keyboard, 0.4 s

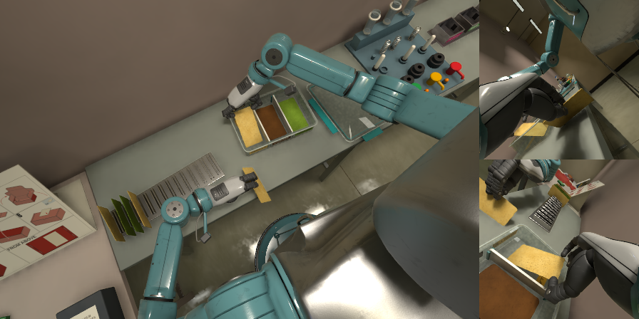R -26 722 403, 1 100 0, -92 1 -38, 33, tips 15 14 109, 16 80 110, 6 44 66. L -4 741 182, 56 76 33, -67 64 -36, 0, tips 15 -41 124, 21 -55 125, 4 -56 125. Base. Camera 786, -5 94 33, 100 5 0

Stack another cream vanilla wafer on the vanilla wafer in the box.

R> d1 f9 s2 x15
